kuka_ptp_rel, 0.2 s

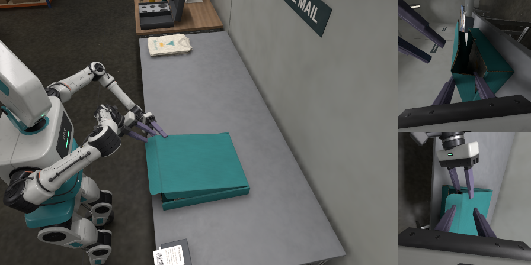R joints 112 -14 -108 97 68 -81 26, 455 123 193, 68 -1 -74, 74 0 68, 53. L joints 79 58 -126 92 -128 -42 120, 525 157 110, 51 -85 -11, -21 -1 -98, 55. Torso joints 376. Base. Camera 517 -763 1181, 14 65 -75, 98 -20 1

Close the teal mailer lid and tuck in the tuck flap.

R: PTP_REL {A1 -0.17, A2 -0.27, A3 -0.11, A4 -0.13, A5 -0.11, A6 -0.02, A7 0.18}
L: GRIP(45.5)
